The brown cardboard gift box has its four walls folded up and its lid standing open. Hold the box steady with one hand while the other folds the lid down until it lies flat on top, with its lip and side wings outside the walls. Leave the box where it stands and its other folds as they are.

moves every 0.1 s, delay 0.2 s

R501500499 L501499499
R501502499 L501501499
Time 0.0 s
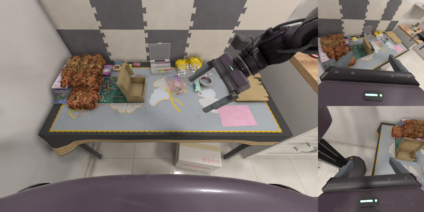C557 R532587317427567487476493597110e628552265 L392561324558548565580477445110e379543205

R501508499e500509501 L501508499e499509501
R501516499e500518501 L501516499e499518501
R501521499e500523501 L501521499e499523501
R501525499e500523501 L501524499e500523500
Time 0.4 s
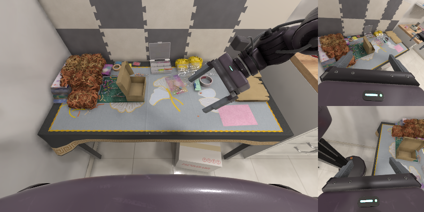C557 R532588317427567486476493597110e628551265 L392561324559549565580477445110e379542205

R500527499e500523500 L501526498e500523500
R500524498e500523501 L501524498e500522500
R501521498e500522501 L501520499e499522501
R501519499e500521501 L501518499e499522502
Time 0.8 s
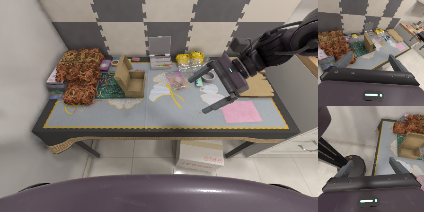C557 R532589317427567486476493597110e628551265 L392563324559548565580477445110e379542204

R501515500e499521502 L501515499e499521503
R501508499e499513502 L501508499e499512502
Le499504502
hold
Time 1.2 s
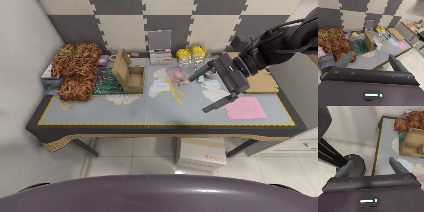C557 R532587317427567486476493597110e628551265 L392561324559549565580477445110e379542205

hold
hold
R500501500 L501500500500500500460
R495503502501503501500 L504503504500500501460
R489506505501507502500 L507507509500500502460
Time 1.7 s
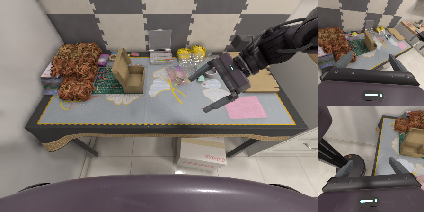C557 R532587317427567486476493597110e628552265 L392561324559548565580477445110e379543205

R483510508501511502500 L510510515500501502500
R477514510502514503500 L512513519499501503500
R474517513502516504500 L514515522499501503460
R473517514502518504500 L515516524499501503460
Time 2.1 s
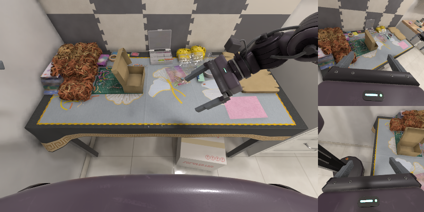C557 R528589319425566492483492598110e628554265 L394563327558550565580479444101e378543208

R473517514503518504500 L515516524499500504460
R473517513503518504500 L515516524499500504460
R473517513502518504500 L516516524499501504463
R474518514502518504500 L515517524499501504500
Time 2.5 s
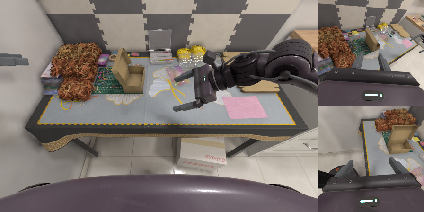C557 R515598326423561516512489599110e627559267 L401571339556554563580482443037e374544218

R474518514503518504500 L515517524499500503500
R474518514503518504500e482518523 L515516524500500503500
R475518514503518504500 L516517523500501504500
R476518515503518503500 L515517523499501504500
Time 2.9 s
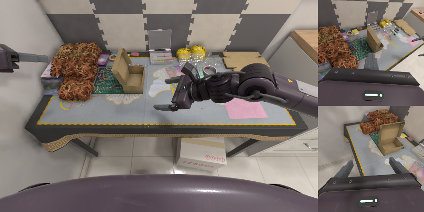C557 R502606333427556539539487591110e622566275 L407579350554558561581485443000e371548231

R476519514502518503500 L515517523499501504500
R476519514502518504500 L515517524499500504500
R477519514503518504500 L515518523499500503500
R478520514503518504500 L515518523499501503500
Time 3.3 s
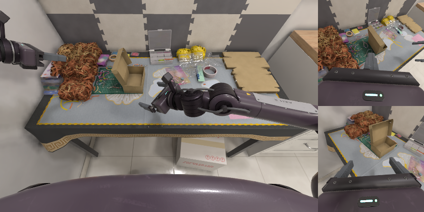C557 R491614339437551559563487577110e612576285 L414587361552562559580489441000e371554245

R478521514502517503500 L515518523499501504500e509510531
R479521514502517503500 L515518523500501504500
R480520514503518504500 L514518523500500504500
R480521514503518503500 L514520521499500504500
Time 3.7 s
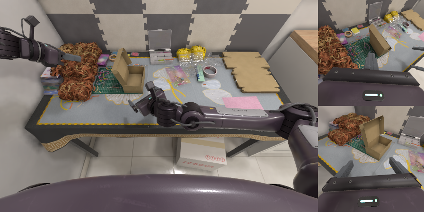C557 R481624346453546576582490557110e596588292 L420596372549566557580492441000e374559259

R481522515503518503500 L514519522499501504500
R482521515503518504500 L514519522499501504500
R484522515503517504500 L514520521499501503500
R486523515502517503500 L513522519500501503500
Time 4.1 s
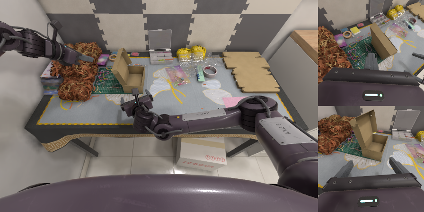C557 R472634353474541587594493532110e572590301 L426605383546569556580495440000e380563271

R490521514502516503500 L512520517500500503500
R494519512502514503500 L510518514499500503500
R498515509501510502500 L507513509500500503500
R500510506501506501500 L505509505500500502500
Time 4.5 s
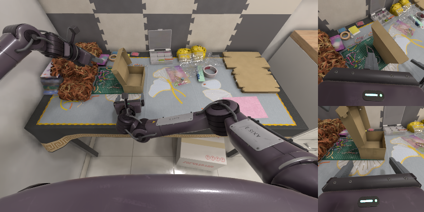C557 R465644360495537593600498506110e550595299 L432615392544572554579498439000e387566281

R501505503501503500500 L503504502
R501501500500501500500
hold
hold
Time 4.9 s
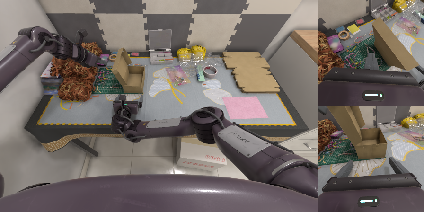C557 R465649364505535593600500495110e541598295 L434620395542574553579500438000e390567285

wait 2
R501498498 L501498498
hold
L502498498
hold
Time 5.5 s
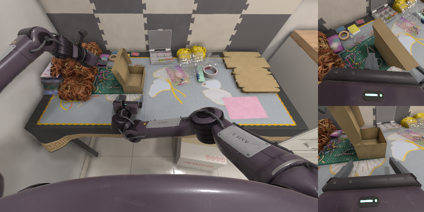C557 R465649364505536593600499495110e541598295 L434620396542573553579500438000e390567285

hold
hold
R503505512500500501500 L505500498
R504511525 L511501498
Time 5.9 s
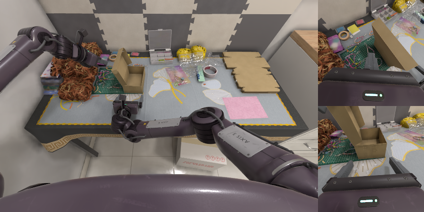C557 R465649364505536593600499495110e541598295 L434620395542573553579500438000e390567285

R504510524 L514502499
R502505517 L513502499
R501501511 L512502498
R501499507500500500497 L511502498
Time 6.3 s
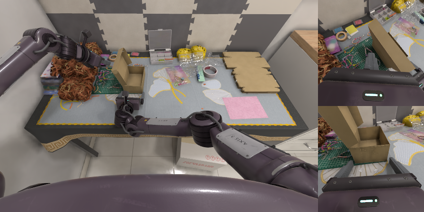C557 R466653373505536593600500495110e540599293 L438621395542573553579500438000e391568285

R501498504 L509501498
L507500499
R501498500 L505500499
hold
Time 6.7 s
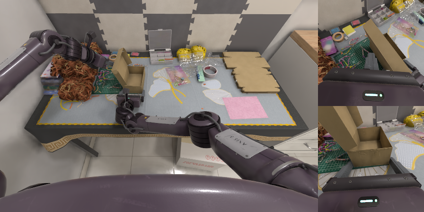C557 R466653376505536593600500495110e538599292 L442622395542573553579500438000e392569286

R501499499500500500497
hold
R501499499500500501497
hold
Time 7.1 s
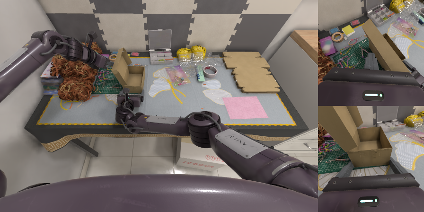C557 R466653376505536593600500495105e538599292 L443622395542573553579500438000e392569286

R501499499500500500500
R501499499500500500496
R501499499500500500509
L502498499
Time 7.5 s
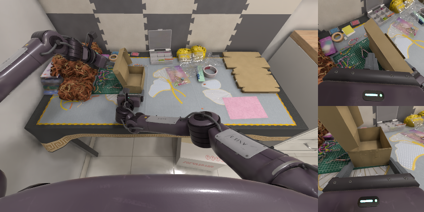C557 R466653376505536593600500495104e538599292 L443622395542573553579500438000e392569286

L507497499
L514495499
L522495498500500501500
L527496497499500501500
L533500497498500501500
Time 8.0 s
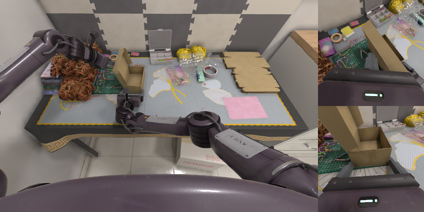C557 R466653376505536593600500495104e538599292 L446621395542573553579500438000e393569287

L537503497498500502500
L537507497
L535512497499500501500
L529518497498500502500
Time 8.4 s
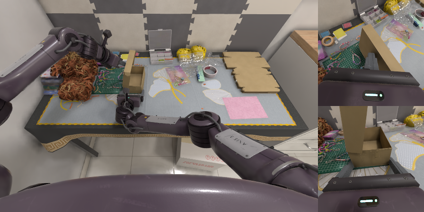C557 R466653376505536593600500495104e538599292 L460621394540576552579500438000e398570292

L524522498
L518523498499500501500
L513523498499499501500
L510518498
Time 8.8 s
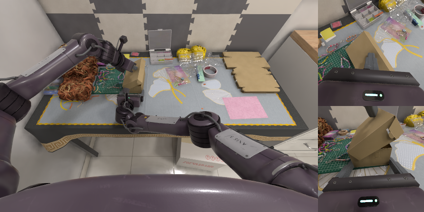C557 R466653376505536593600500495104e538599292 L473629394539577550579500438000e405573296

R501499499500500500510 L507514498499500500500
L503508499
L501503499
hold
